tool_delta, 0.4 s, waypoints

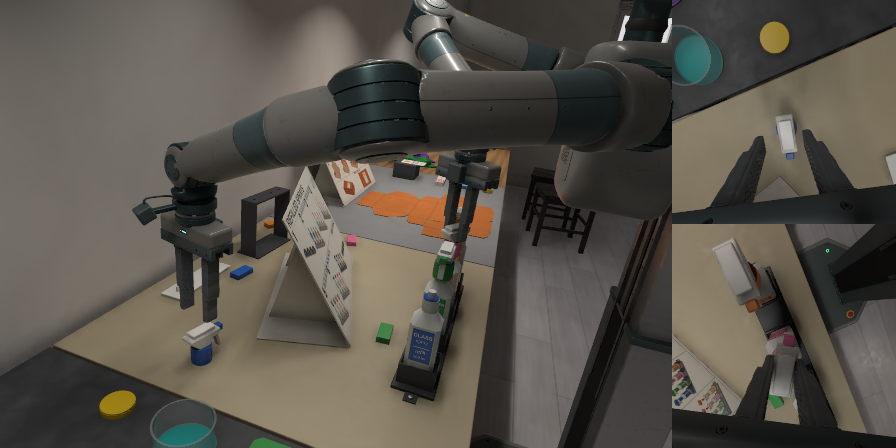R 293 353 924, 0 100 1, 60 0 -80, 27. L -205 445 696, 1 100 0, -81 0 58, 51. Base. Camera 563, 3 36 93, 100 -9 0

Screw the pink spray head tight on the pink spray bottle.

R500500500499501541540 L500500500500500500500 B500500500
